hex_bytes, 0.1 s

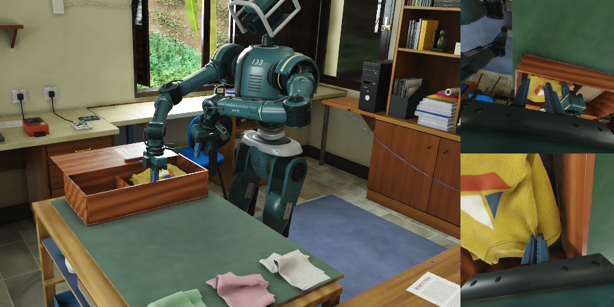R -266 679 1608, -5 100 -3, 58 0 -82, 3. L -88 543 1590, -20 94 28, -82 0 -58, 29. Base. Camera 764, 1 32 95, 100 -3 0

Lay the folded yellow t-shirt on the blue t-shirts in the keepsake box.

7FD80C7E7800800800FFF800800800800800800BB6800800800
